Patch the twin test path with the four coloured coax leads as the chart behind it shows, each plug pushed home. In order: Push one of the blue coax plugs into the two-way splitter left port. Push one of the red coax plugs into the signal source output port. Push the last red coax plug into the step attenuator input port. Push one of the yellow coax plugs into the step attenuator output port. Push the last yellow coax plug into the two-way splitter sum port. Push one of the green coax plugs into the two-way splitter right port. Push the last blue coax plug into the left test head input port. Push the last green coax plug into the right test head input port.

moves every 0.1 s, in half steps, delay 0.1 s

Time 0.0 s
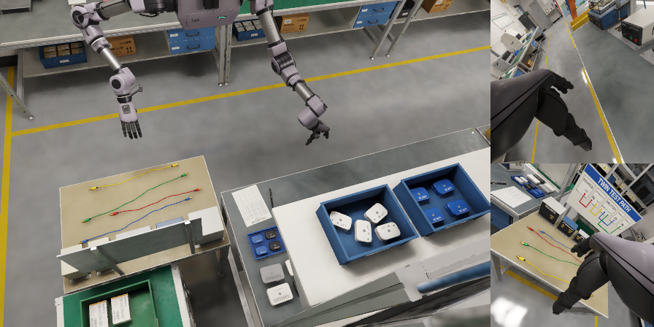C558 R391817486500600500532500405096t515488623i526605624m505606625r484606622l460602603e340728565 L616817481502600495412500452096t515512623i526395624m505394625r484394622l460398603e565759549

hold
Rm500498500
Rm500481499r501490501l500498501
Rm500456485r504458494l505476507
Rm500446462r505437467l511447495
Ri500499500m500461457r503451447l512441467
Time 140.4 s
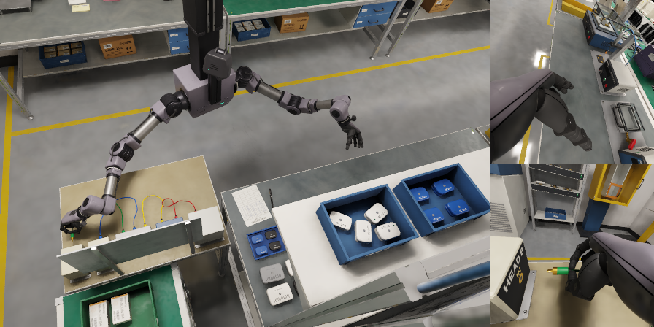C558 R324879370488591460401492512000t515537608i521552609m505545562r488543556l472540551e370849468 L671830482511560421417462459096t515512623i526394624m505394625r484394622l460398603e601841559

hold
hold
R507504487498498500500
R514506475496496498500
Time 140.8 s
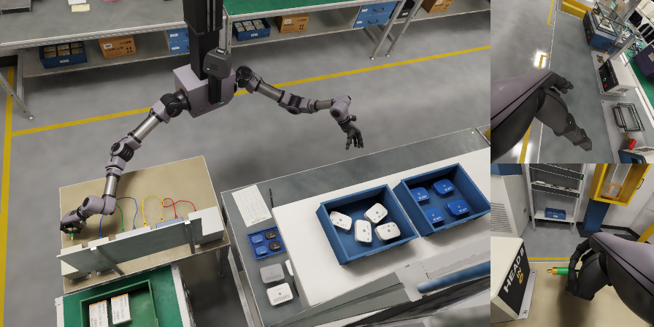C558 R324880369488591459401492511000t515537608i521552609m505545562r488543556l472540551e371849467 L671830483511560421417462459096t515512623i526394624m505394625r484394622l460398603e601841559

R520508470496494498500t501509496i499492495
R518508474496494498500t501508496i499493496
R512506477494494498500
R508504479494494498500
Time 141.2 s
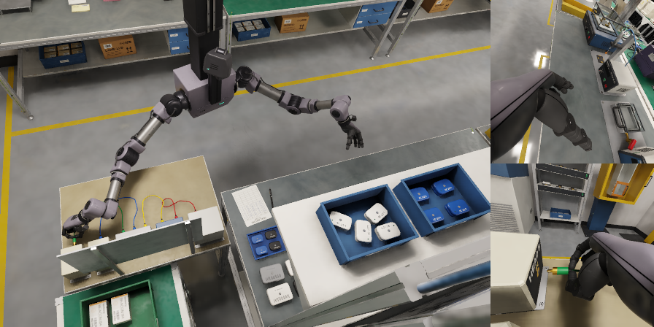C558 R328881363492589456400494507000t515537608i521552609m505545562r488543556l472540551e377852463 L671830482511560421417462459096t515512623i526394624m505394625r484394622l460398603e601841559

R507500483
R505500488
R505500490
R503500492
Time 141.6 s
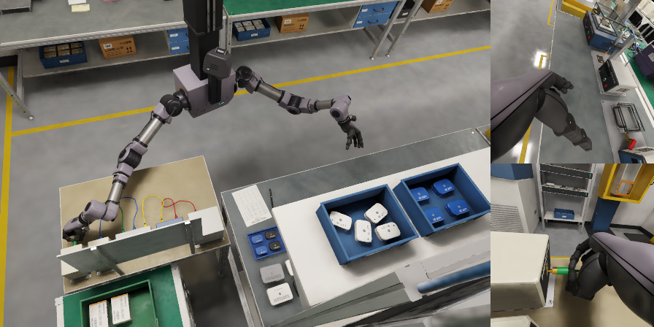C558 R329881361493589454400495506000t515537608i521552609m505545562r488543556l472540551e381852460 L671830482511560421417462459096t515512623i526394624m505394625r484394622l460398603e601841559

R505500490t501510495i499491494
R507500487t502511494i499490493
R509500485t502513493i499488492
R511498485t502514493i499487492
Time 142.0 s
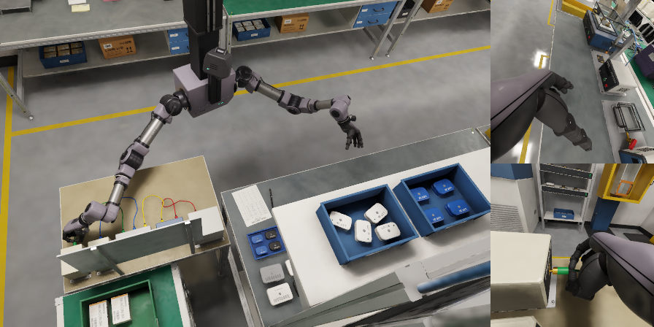C558 R329881360492589455400495506000t515537608i521552609m505545562r488543556l472540551e384852457 L670831483511561421417462459096t515512623i526394624m505394625r484394622l460398603e601841559

R511496483t503516492i499485491
R512496481t503516491i499485490
R512496481t503516491
R512498481
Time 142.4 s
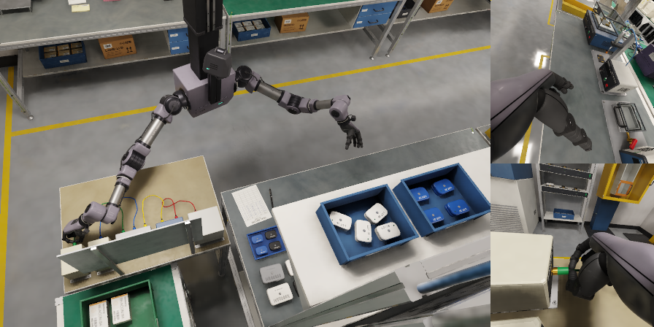C558 R330881358492589455400495506000t515538608i521552609m505545562r488543556l472540551e387851455 L670831483511561421417462459096t515512623i526394624m505394625r484394622l460398603e601841559

hold
hold
R507498489
R506500496
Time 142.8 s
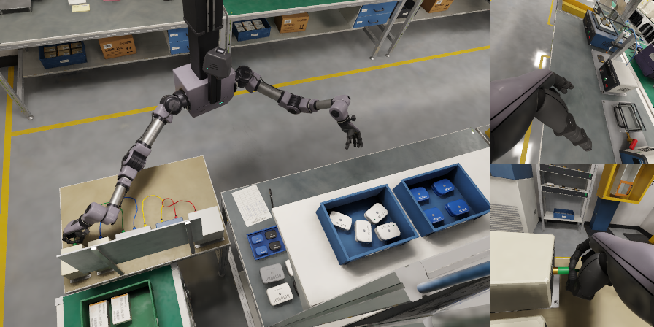C558 R330881358492589455400495506000t515538608i521552609m505545562r488543556l472540551e387851455 L670831483511561421417462459096t515512623i526394624m505394625r484394622l460398603e601841559

R504500498
R504500500
R504500500
hold
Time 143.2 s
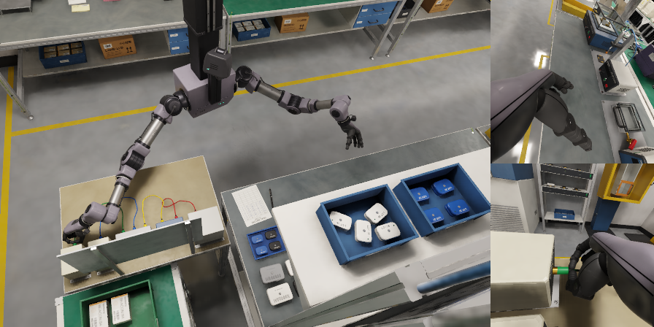C558 R330881358492589454400494506000t515538608i521552609m505545562r488543556l472540551e385852457 L671830483511560421417462459096t515512623i526394624m505394625r484394622l460398603e601841559

hold
Rt502514492i499487491m500500501r500500501
R502500500t501504497i500498496m500499505r500498504l500498503
Rt500493500i501510500m500498508r500499505l501497506
Rt500488502i501514501m500500506r500497507l500499505
Rt500486502i501514501m500500506r500498507l500499505
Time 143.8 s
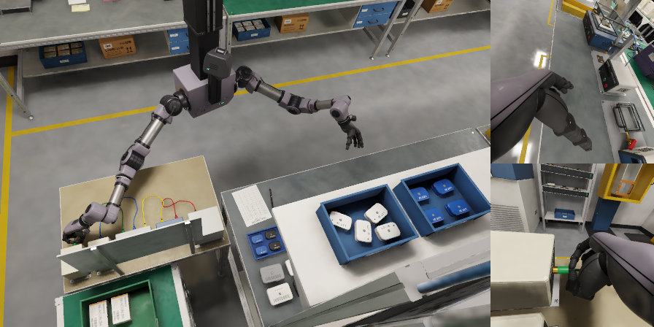C558 R330881358493589454400495506001t515535608i522558609m505543569r488541560l473538555e385852457 L671830483511560421417462459096t515512623i526394624m505394625r484394622l460398603e601841559

Rt500493500i501507500m500500505r500499505
Ri500502500m500500503
Rt500501499
hold
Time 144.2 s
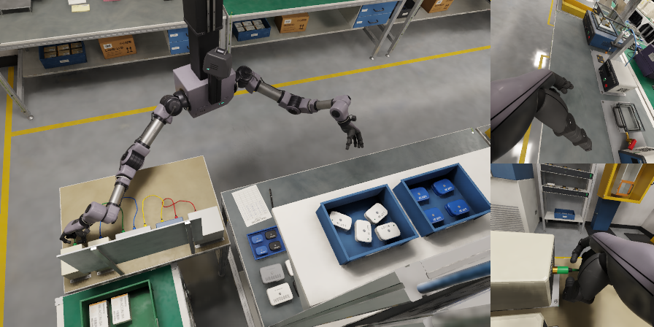C558 R330881359493589454400495506015t515525608i523568610m505543574r489540566l473537559e385852457 L671830482511560421417462459096t515512623i526394624m505394625r484394622l460398603e601841559

R498500502i500499500
R498500504
R498500504
R498494504
R496482506
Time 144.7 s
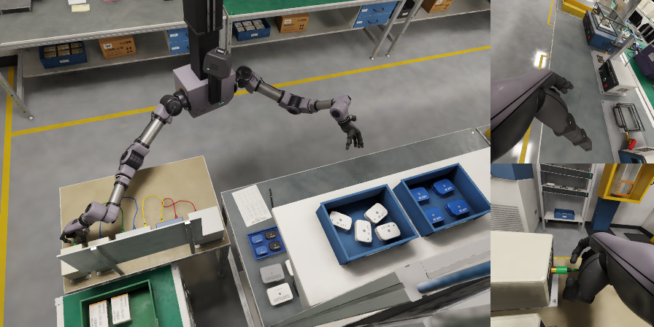C558 R330881359493589454400495506014t515526608i523567609m505543574r489540566l473537559e383852458 L671830482511560421417462459096t515512623i526394624m505394625r484394622l460398603e601841559

R495466510498502500500
R497452516
R500444520500500500500
R498438520
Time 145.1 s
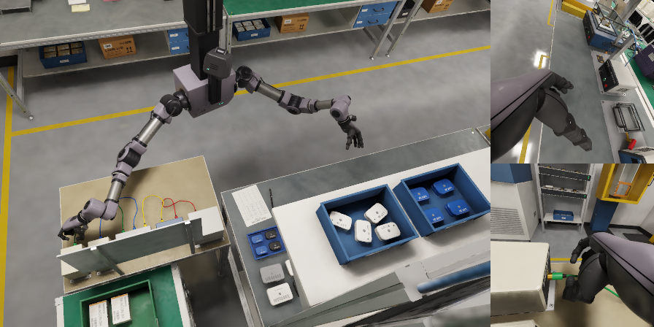C558 R329873362492588453400494507014t515526608i523567609m505543574r489540566l473537559e375849463 L671830482511560421417462459096t515512623i526394624m505394625r484394622l460398603e601841559

R490434521
R480426524500502502500
R460424523498506506500
R437434519495510508500
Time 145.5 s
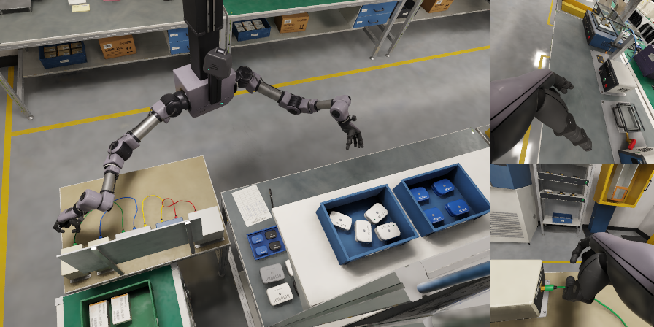C558 R326859367490588453401493508014t515526608i523567609m505543574r489540566l473537559e366839467 L671830482511560421417462459096t515512623i526394624m505394625r484394622l460398603e601841559

R419448517493512513500
R409456519491514515500
R408466524493516517500
R406472530497516518500
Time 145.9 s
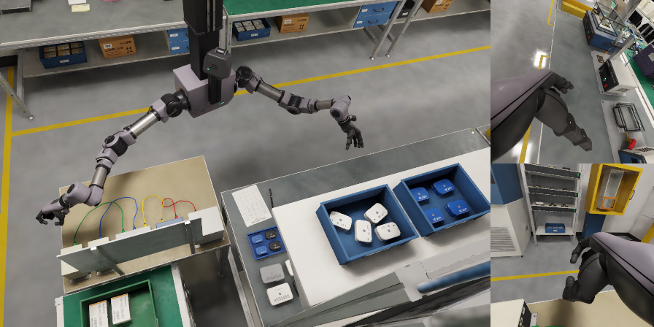C558 R308848371478584450403484517014t515526608i523567609m505543574r489540566l473537559e365834467 L671830482511560421417462459096t515512623i526394624m505394625r484394622l460398603e601841559

R413484535499514516500
R419488539501514516500
R433492536503512514500
R456500524503508510500
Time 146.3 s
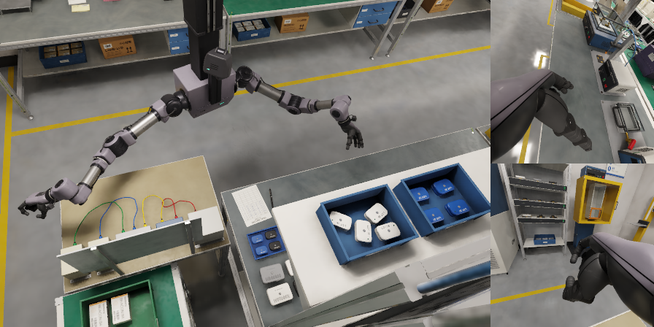C558 R290844378464581454407474527014t515526608i523567609m505544574r489540566l473537559e367834465 L671830483511560421417462459096t515512623i526394624m505394625r484394622l460398603e601841559

R477502512502506506500
hold
hold
hold
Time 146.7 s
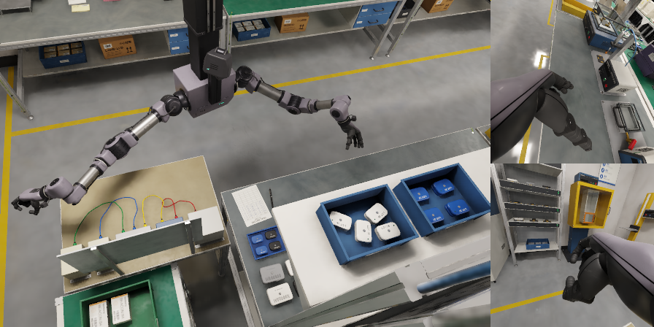C558 R285844381460580456409471529014t515526608i523567609m505544574r489540566l473537559e369834463 L671830482511560421417462459096t515512623i526394624m505394625r484394622l460398603e601841559

R500500502
hold
hold
hold
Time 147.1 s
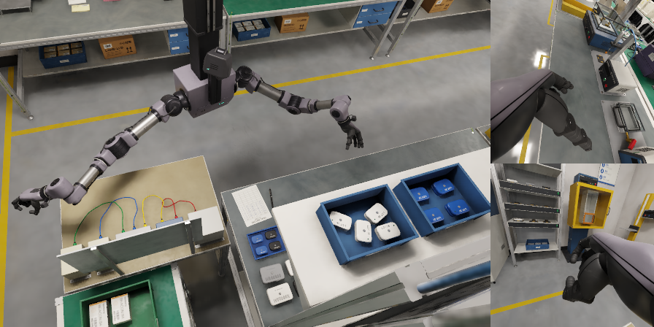C558 R285844381460580456409470530014t515526608i523567609m505544574r489540566l473537559e368834464 L671830482511560421417462459096t515512623i526394624m505394625r484394622l460398603e601841559

hold
hold
hold
hold
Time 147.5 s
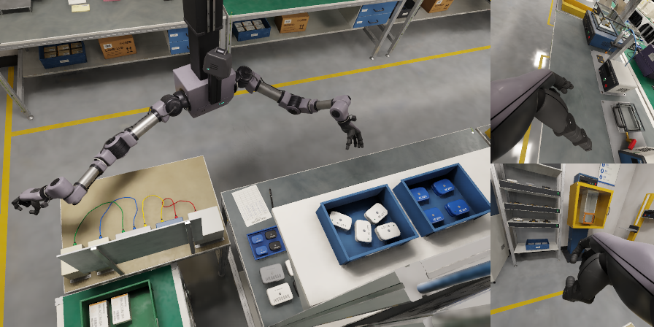C558 R285844381460580456409471530014t515526608i523567609m505544574r489540566l473537559e368834464 L671830482511560421417462459096t515512623i526394624m505394625r484394622l460398603e601841559

hold
hold
hold
hold
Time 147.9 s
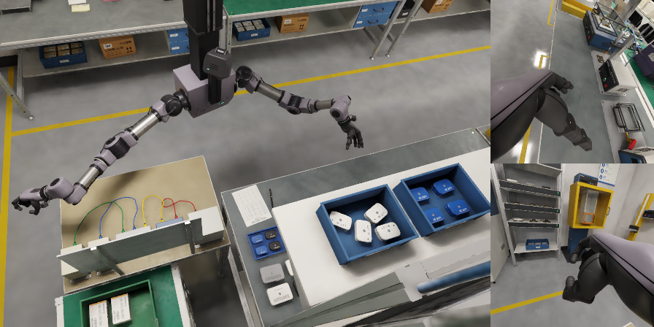C558 R285844381460580456409471530014t515526608i523567609m505544574r489540566l473537559e368834464 L671830482511560421417462459096t515512623i526394624m505394625r484394622l460398603e601841559

done
